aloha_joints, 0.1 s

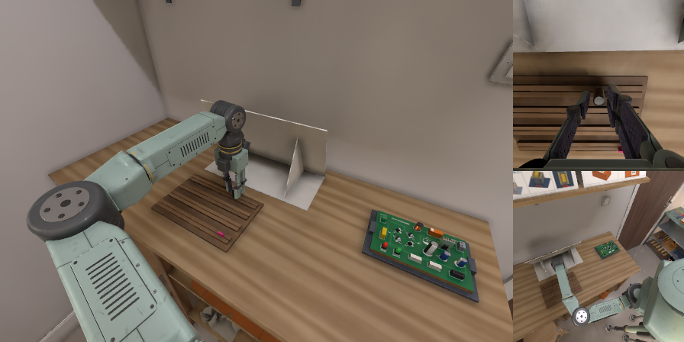R joints -55 98 86 92 82 94 -7, 767 78 52, 0 0 -100, -51 -86 0, 29. Torso joints 618. Base. Camera 242 1 540, 78 1 -62, 1 -100 0
[-0.954, 1.706, 1.495, 1.602, 1.434, 1.637, -0.123, 0.24, 0.618, 0.000, 0.000, 0.000]

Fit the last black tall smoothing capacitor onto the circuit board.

[-0.954, 1.706, 1.495, 1.602, 1.433, 1.638, -0.123, 0.00, 0.618, 0.000, 0.000, 0.000]
